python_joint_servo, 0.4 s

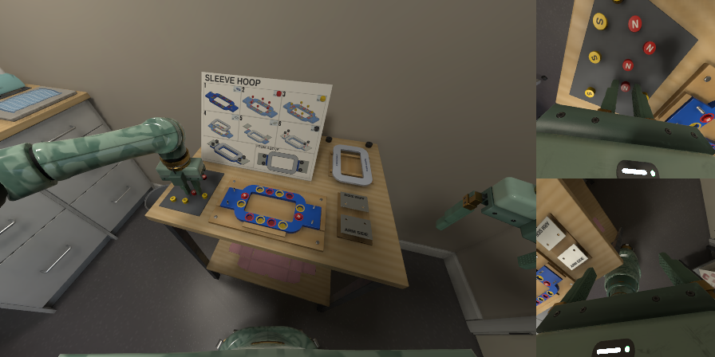R joints 129 100 -105 140 -128 128 -148, 290 -389 157, 0 0 -100, -59 -81 0, 110. L joints 88 45 -90 96 112 -99 82, 514 235 23, 0 0 -100, 0 -100 0, 24. Torso joints 290. Base. Head -1 48. Camera 164 -1 473, 66 -1 -75, -1 -100 0
right.servo_j([2.251, 1.740, -1.841, 2.443, -2.242, 2.239, -2.583])
right.gripper.move(0.110)
left.servo_j([1.541, 0.784, -1.579, 1.681, 1.947, -1.734, 1.439])
left.gripper.move(0.024)
torso.move(0.290)
base.move(0.000, 0.000, 0.000)
head.move(-0.009, 0.846)

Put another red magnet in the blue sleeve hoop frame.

left.servo_j([1.544, 0.782, -1.580, 1.682, 1.950, -1.737, 1.442])
left.gripper.move(0.011)
